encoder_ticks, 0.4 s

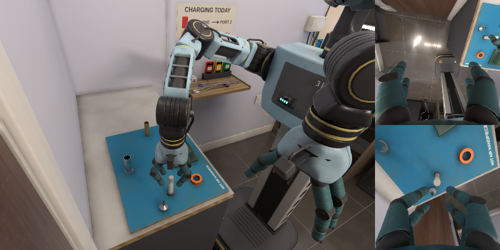R joints 109 16 -120 76 -66 72 86, 536 -75 127, 0 0 -100, -82 57 0, 31, tips 19 -24 131, 19 24 131, -19 24 131, -19 -24 131. L joints 123 43 -103 98 -65 97 -36, 457 176 303, 0 0 -100, 0 -100 0, 112, tips 19 66 131, 19 -66 131, -19 -66 131, -19 66 131. Torso joints 671. Base. Camera 729 237 586, -48 -64 -59, -83 55 7
3284,2232,684,2917,1300,2864,3031,31,19,-24,131,19,24,131,-19,24,131,-19,-24,131,3451,2539,881,3165,1310,3154,1639,112,19,66,131,19,-66,131,-19,-66,131,-19,66,131,671,0,0,2048

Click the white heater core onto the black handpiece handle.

3271,2239,675,2929,1288,2845,3036,24,19,-19,131,19,18,131,-19,18,131,-19,-18,131,3451,2539,881,3165,1310,3154,1638,112,19,66,131,19,-66,131,-19,-66,131,-19,66,131,671,0,0,2048
